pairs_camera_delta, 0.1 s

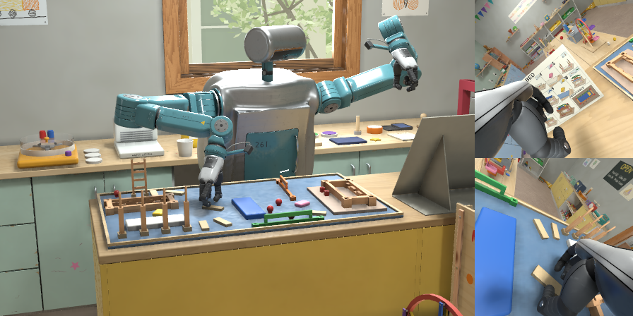R -72 133 1863, 1 97 24, -41 22 -89, 18, tips 17 24 107, 17 70 107, 6 44 74. L 528 -209 2096, 1 97 24, -39 -21 89, 17, tips 17 -24 106, 17 -70 107, 6 -44 75. Base. Camera 591, -1 -97 -24

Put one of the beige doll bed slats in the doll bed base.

R: position x=+1 y=+6 z=+2 grip=+1 thumb thumb_x=+0 thumb_y=+0 thumb_z=+0 index index_x=+0 index_y=+0 index_z=+0 middle middle_x=+0 middle_y=+0 middle_z=+0 | L: position x=+0 y=+0 z=+0 grip=+1 thumb thumb_x=+0 thumb_y=+0 thumb_z=+0 index index_x=+0 index_y=+0 index_z=+0 middle middle_x=+0 middle_y=+0 middle_z=+0 | base forward=+0 left=+0 turn_left=+0.0
